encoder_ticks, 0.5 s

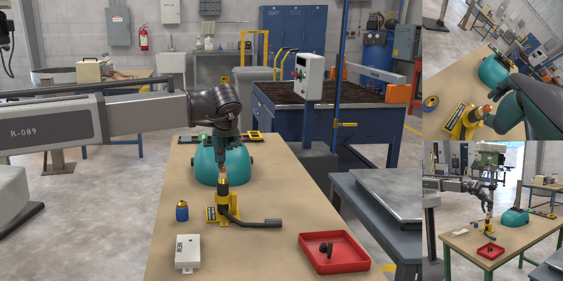R joints -30 92 157 38 -78 -74, 567 439 177, 1 5 -100, -18 98 5, 30, tips 14 25 122, 23 70 123, 6 71 123, -8 30 70, -17 31 59. Torso joints 699. Camera 731 -547 553, -18 94 -30, 98 19 -1
1704,3096,157,2475,1160,1209,30,14,25,122,23,70,123,6,71,123,-8,30,70,-17,31,59,699

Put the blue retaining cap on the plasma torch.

1679,3053,83,2454,1196,1214,52,15,14,122,23,80,123,6,81,123,-9,31,77,-18,33,70,699
